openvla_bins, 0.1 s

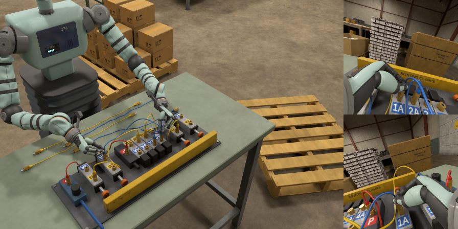R -278 144 1293, 85 32 43, 16 61 -77, 0, tips 15 34 105, 15 43 105, 5 38 53. L -42 68 1392, -35 89 -31, -92 -26 30, 0, tips 14 -33 105, 14 -42 105, 6 -38 53. Base. Camera 1036, 2 -78 -63

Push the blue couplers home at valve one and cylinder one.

128 128 128 128 128 128 0 128 128 128 128 128 128 128 128 128 128 129 130 128 128 128 0 128 128 128 128 128 128 128 128 128 128 128 128
